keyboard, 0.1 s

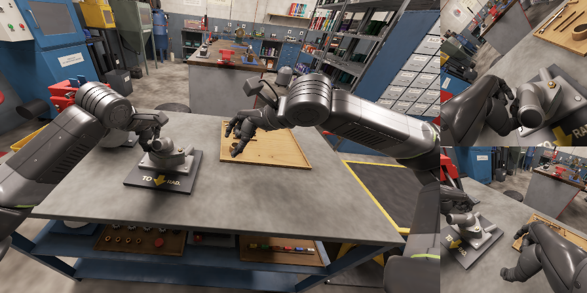R 56 274 362, -40 91 -7, -18 0 98, 47, tips 15 4 124, 15 89 124, 6 43 75, -10 40 66, -21 39 60. L -186 345 411, 0 100 6, -10 6 -99, 9, tips 19 -29 107, 18 -62 108, 7 -43 74, -10 -40 66, -22 -39 59. Base. Head -26 28. Camera 436, 6 63 78, 100 -9 0

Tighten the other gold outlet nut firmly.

L> a4 s1 x2 thumb 0 -1 -1 B 0 0 -0.1
